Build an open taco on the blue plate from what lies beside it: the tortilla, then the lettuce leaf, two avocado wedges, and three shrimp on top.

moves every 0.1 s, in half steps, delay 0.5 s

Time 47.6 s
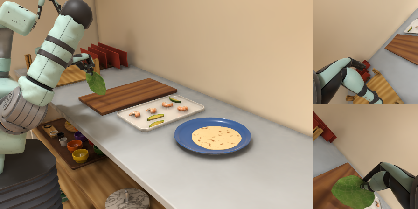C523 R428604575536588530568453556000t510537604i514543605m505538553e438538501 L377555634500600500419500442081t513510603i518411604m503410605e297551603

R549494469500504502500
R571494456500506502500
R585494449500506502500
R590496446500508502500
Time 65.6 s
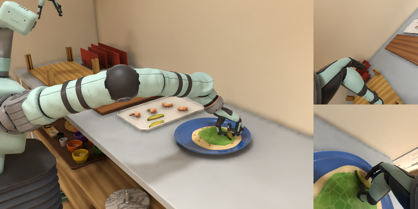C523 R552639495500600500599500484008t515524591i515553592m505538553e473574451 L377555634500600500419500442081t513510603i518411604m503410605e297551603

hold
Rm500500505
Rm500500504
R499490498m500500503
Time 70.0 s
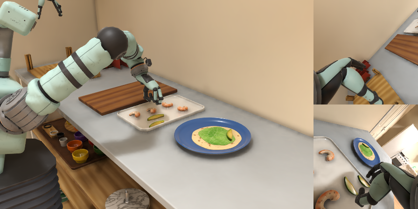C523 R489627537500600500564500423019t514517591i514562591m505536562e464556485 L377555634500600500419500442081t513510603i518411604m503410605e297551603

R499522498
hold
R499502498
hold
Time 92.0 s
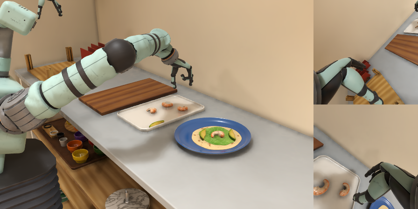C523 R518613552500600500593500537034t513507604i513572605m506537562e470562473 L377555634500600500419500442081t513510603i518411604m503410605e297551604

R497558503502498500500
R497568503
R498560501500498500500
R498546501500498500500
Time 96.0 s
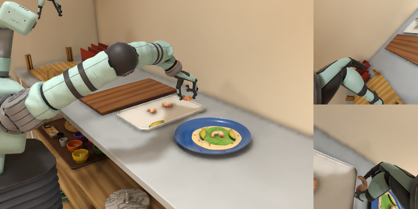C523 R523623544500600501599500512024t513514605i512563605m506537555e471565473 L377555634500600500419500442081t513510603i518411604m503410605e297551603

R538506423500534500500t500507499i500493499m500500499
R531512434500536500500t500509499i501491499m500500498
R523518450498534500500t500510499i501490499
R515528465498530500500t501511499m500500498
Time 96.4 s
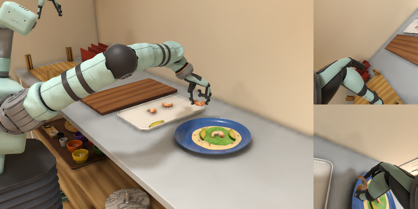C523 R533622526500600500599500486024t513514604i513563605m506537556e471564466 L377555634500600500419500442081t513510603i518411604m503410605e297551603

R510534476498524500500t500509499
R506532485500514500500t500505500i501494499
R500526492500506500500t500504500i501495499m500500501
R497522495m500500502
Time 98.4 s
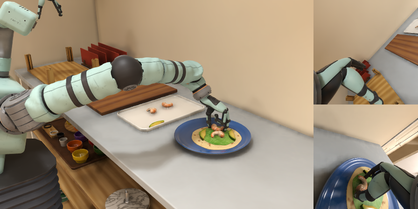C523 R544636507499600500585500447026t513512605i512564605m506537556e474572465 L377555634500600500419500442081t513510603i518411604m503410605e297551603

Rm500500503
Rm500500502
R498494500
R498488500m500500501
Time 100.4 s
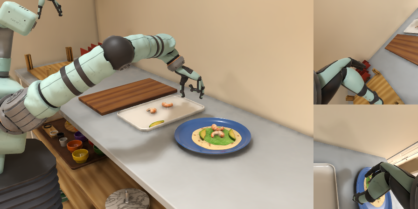C523 R523617535500600500596500471034t513507605i512571605m506537562e469560473 L377555634500600500419500442081t513510603i518411604m503410605e297551603

R469488542502486500500
R482490522
R492494508502496500500
hold
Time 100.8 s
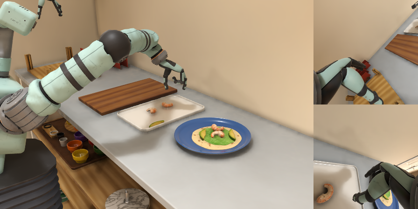C523 R509615554500600500599500486034t513507605i512571605m506537562e466558484 L377555634500600500419500442081t513510603i518411604m503410605e297551603

hold
R500518502500506500500
R499542506500514500500
R498558508500520500500
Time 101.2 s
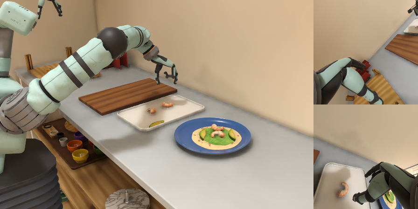C523 R503613563500600500600500494034t513507605i512571605m506537562e463557490 L377555634500600500419500442081t513510603i518411604m503410605e297551603

R496568509500522500500
R496560507500520500500
R497546503500514498500
R498534500502508499500
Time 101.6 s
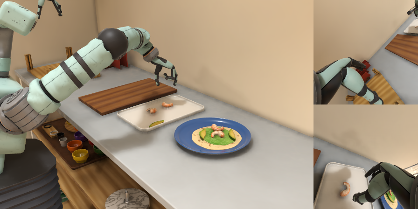C523 R503616563500600500600500491034t513507605i512571605m506537562e463558492 L377555634500600500419500442081t513510603i518411604m503410605e297551603

R499528498
R500524498500500500500
R499522498
R499512498
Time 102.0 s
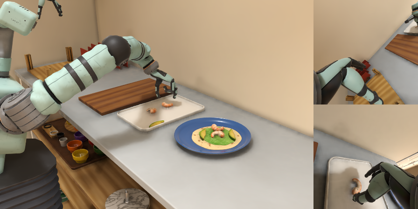C523 R502630566500600500597500476034t513507605i512571605m506537562e464565499 L377555634500600500419500442081t513510603i518411604m503410605e297551603

hold
hold
hold
Rt500502500i500497500
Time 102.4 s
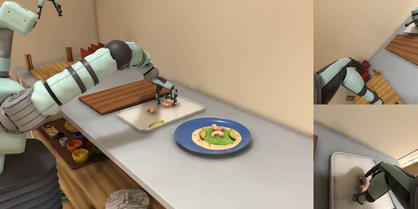C523 R502637566500600500597500474034t513507605i512571605m506537562e465569501 L377555634500600500419500442081t513510603i518411604m503410605e297551603

Rt500504500i500495500
hold
Ri500495500
Rt500504500i500495500
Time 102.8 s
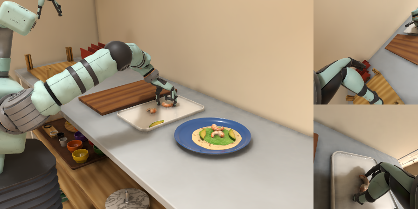C523 R502638566500600500597500474034t513507605i512571605m506537562e465570502 L376555634500600500419500442081t513510603i518411604m503410605e297551603

Ri501495500
Rt500505500i501495500
Ri501495500
Ri500495500
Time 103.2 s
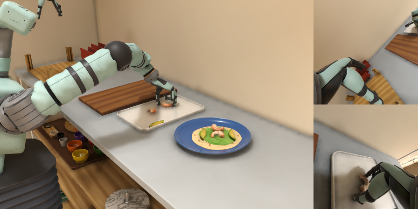C523 R502638566500600500597500474033t512507605i512569605m506537562e465570502 L376555634500600500419500442081t513510603i518411604m503410605e297551603

Rt500505500i500495500
Ri500495500
Rt500505500i500495500
Rt500505500i500494500
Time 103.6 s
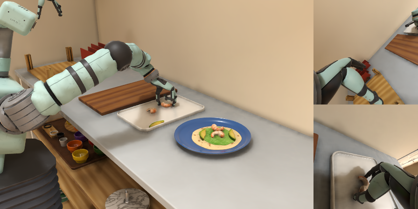C523 R502638566500600500597500474030t513509605i512566605m506537562e465570502 L377555634500600500419500442081t513510603i518411604m503410605e297551603

Rt500505500
Rt501505500i501494500
Rt500505500i501493500
Rt500506500i501493500
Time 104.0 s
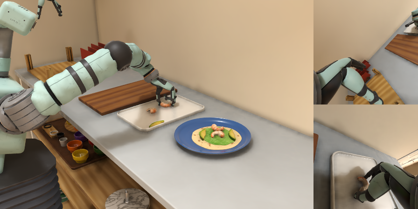C523 R502638566500600500597500474026t512512605i512563605m506537562e465570502 L376555634500600500419500442081t513510603i518411604m503410605e297551603

Rt500505500i501492500
Rt500505499i501491499
Rt500506500i501490499
Ri501490499
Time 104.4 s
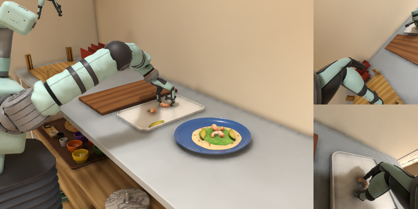C523 R502637566501600500597499474021t513515605i512561606m506537562e465570502 L376555634500600500419500442081t513510603i518411604m503410605e297551603

Rt500504500i501491499
Rt500505500i501491499
Rt500505500i501491499
Rt500505500i501492499
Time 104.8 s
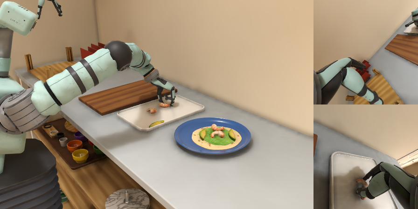C523 R502637566501600500597499474012t513522604i512556606m506537562e465570502 L377555634500600500419500442081t513510603i518411604m503410605e297551603

Rt500503499i501493498
Rt501507497i502489496m500500498
Rt501511496i502486494m500500497
R499500498i502488495
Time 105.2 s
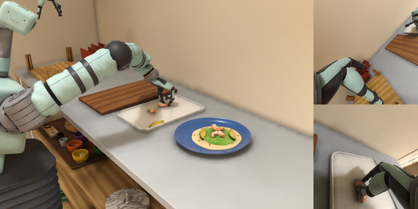C523 R502637566501600500597499474004t513527605i513550606m506537562e465570502 L377555634500600500419500442081t513510603i518411604m503410605e297551603

R497482495i502489495m500500497
R500462494
R504446483500502500500
R513444466500506500500m500500497
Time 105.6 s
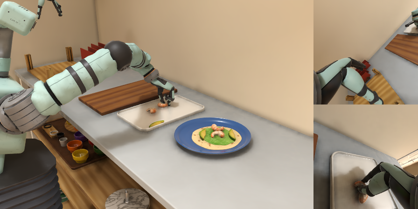C523 R502637566501600500597499474002t513527605i513547606m506537561e465570502 L377555634500600500419500442081t513510603i518411604m503410605e297551603

R523450442500508500500
R532458421500510500500
R537472408500510502500i502490496m500500498
R540486405500508502500
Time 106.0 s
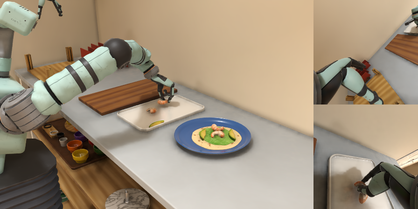C523 R502633565500600500596500474002t513527605i514546606m506537558e464567501 L377555634500600500419500442081t513510603i518411604m503410605e297551603

R540492405498508500500
R540496405498510500500t502512496m500501498
R538498404500510500500
R538498404500510500500
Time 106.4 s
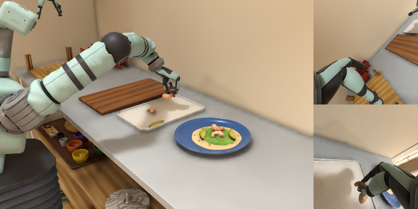C523 R509623552500600500595500468002t513527605i514546606m506537555e465561491 L377555634500600500419500442081t513510603i518411604m503410605e297551603

R540498405500508500500
R540498405498508500500
R538498406498508500500
R540500407500508500500
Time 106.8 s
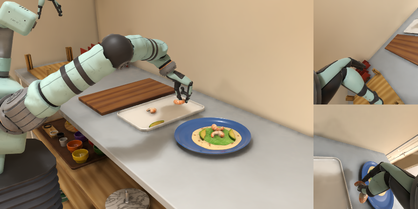C523 R519622532500600500592500461002t513528604i514547606m506538553e468559475 L377555634500600500419500442081t513510603i518411604m503410605e297551603

R537508408500510500500e503528455
R534518414498510500500
R528530431498508500500
R521538448500508500500
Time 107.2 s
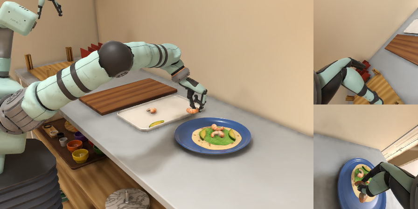C523 R529622511500600500590500456002t513528604i514547606m506538552e469561460 L377555634500600500419500442081t513510603i518411604m503410605e297551603

R512536470
R504528484500502498500
R500524494
R499520498
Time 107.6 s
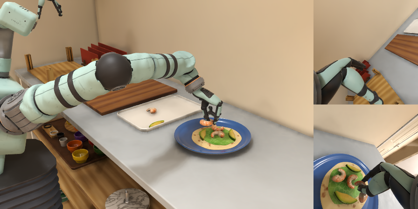C523 R538625493500600500586500450002t513528604i514547606m506538552e469566449 L377555634500600500419500442081t513510603i518411604m503410605e297551603

R498512500
hold
hold
hold
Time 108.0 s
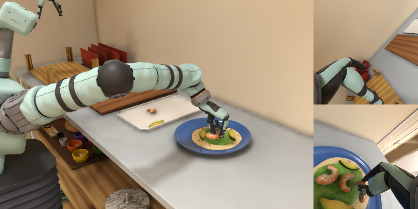C523 R541633487500600500585500447002t513528604i514547606m506538552e470570446 L377555634500600500419500442081t513510603i518411604m503410605e297551603

hold
hold
R498496501
hold
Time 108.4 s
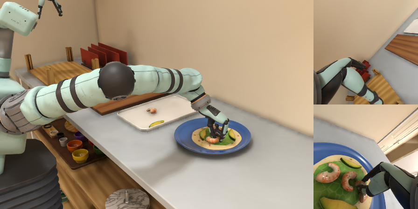C523 R541636487500600500585500447002t513528604i514547606m506538552e470571446 L377555634500600500419500442081t513510603i518411604m503410605e297551603

hold
hold
R502494500
R505492503
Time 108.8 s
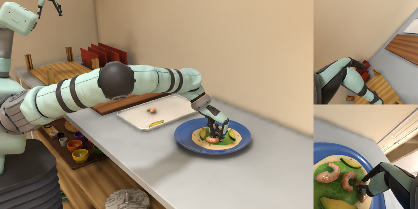C523 R541636487500600500585500447002t513528604i514547606m506538552e470571446 L377555634500600500419500442081t513510603i518411604m503410605e297551603

R505496503
R504500501
R502500500
hold
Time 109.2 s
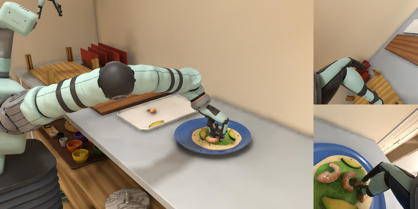C523 R541636487500600500585500447002t513528604i514547606m506538552e470571447 L377555634500600500419500442081t513510603i518411604m503410605e297551603

hold
hold
Rt501505498i500494498
Rt500501500i500499500
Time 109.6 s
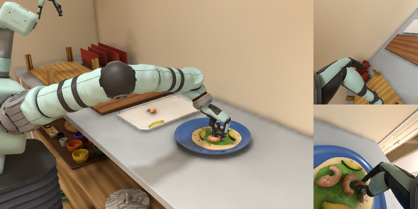C523 R542636488500600500585500447002t513528604i514547606m506538552e471571448 L377555634500600500419500442081t513510603i518411604m503410605e297551603

Rt500499500i500501500
Rt500499500i500502500
Rt500498500i500502500
Rt500498500i500503500
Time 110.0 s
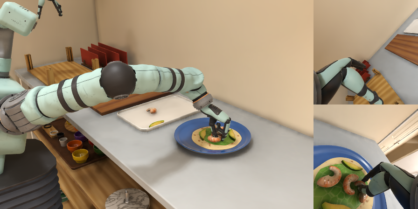C523 R543636488500600500585500447002t513528604i514547606m506538552e471571448 L377555634500600500419500442081t513510603i518411604m503410605e297551603

Rt500498500
Rt500499500i500503500m500500502
Rt500501500
Rm500498504
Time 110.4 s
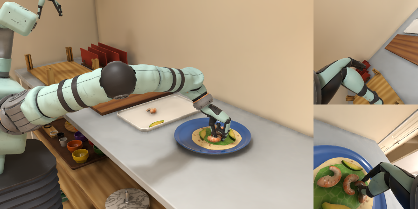C523 R543636488500600500585500447005t513526604i513549606m506538552e471571448 L377555634500600500419500442081t513510603i518411604m503410605e297551603

Rm500499503
Ri499500499m500498504
Rm500498503
Rm500499503
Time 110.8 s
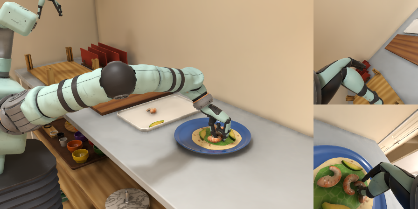C523 R543636488500600500585500447008t513524604i514553606m506538553e471571448 L377555634500600500419500442081t513510603i518411604m503410605e297551603

R498494500
R498488500
R498484500m500501501
R499484498m500501501
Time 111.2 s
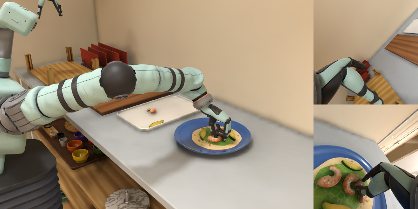C523 R543636488500600500585500447007t513525604i513553605m506536558e471571448 L377555634500600500419500442081t513510603i518411604m503410605e297551603

R499480498m500501502
R498474500
R496476499
R496488499
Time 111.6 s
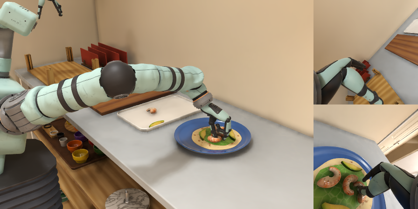C523 R543634488500600500585500447006t513525604i513553605m506535560e471571448 L377555634500600500419500442081t513510603i518411604m503410605e297551603

hold
hold
R500468492t500496500i500503500
R500438482t500491500i500509500
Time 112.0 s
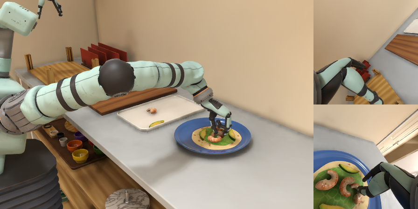C523 R543630488500600500585500447007t513525604i513553605m506536562e470570448 L377555634500600500419500442081t513510603i518411604m503410605e297551603

R500416469t500486500i500514500
R500404459t500483500i500517500
R501406445t500485500i500514500
R502414433
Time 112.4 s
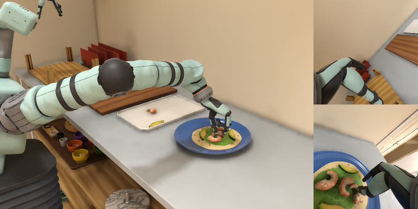C523 R543629488500600500585500447007t513525604i513554605m506536562e470569448 L377555634500600500419500442081t513510603i518411604m503410605e297551603

R504428419
R505442413
R505456423
R502470441
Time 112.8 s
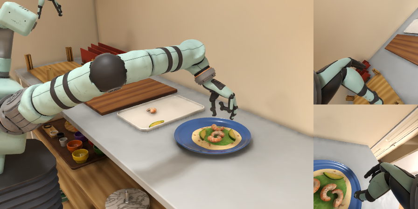C523 R544611480500600500585500447031t513510605i513570605m506536562e466565444 L377555634500600500419500442081t513510603i518411604m503410605e297551603

R500482467
R499492489
hold
hold
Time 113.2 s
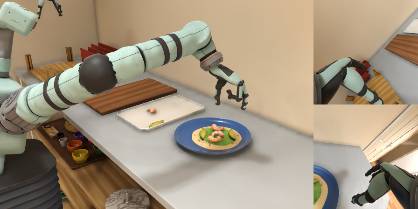C523 R546596463500600501585500447041t513503605i513575605m506536562e462563437 L377555634500600500419500442081t513510603i518411604m503410605e297551603

hold
hold
hold
hold
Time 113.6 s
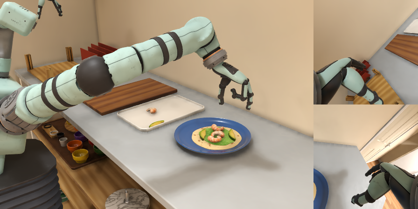C523 R547594457500600500585500447041t513502605i513575605m506536562e461563434 L377555634500600500419500442081t513510603i518411604m503410605e297551603

hold
hold
hold
hold
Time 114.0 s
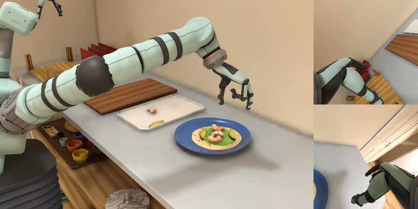C523 R547594457500600500585500447041t513502605i513575605m506536562e461563434 L377555634500600500419500442081t513510603i518411604m503410605e297551603

hold
hold
hold
hold
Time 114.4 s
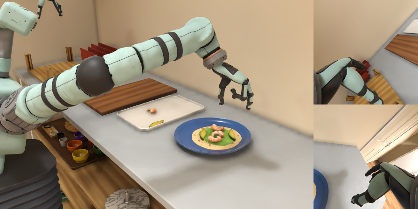C523 R547594457500600500585500447041t513502605i513575605m506536562e461563434 L377555634500600500419500442081t513510603i518411604m503410605e297551603

hold
hold
hold
hold
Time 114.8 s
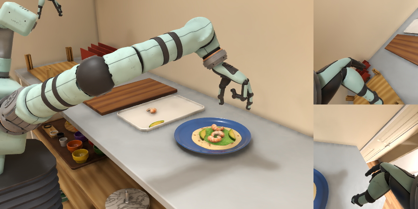C523 R547594457500600500585500447041t513502605i513575605m506536562e461563434 L377555634500600500419500442081t513510603i518411604m503410605e297551603

done
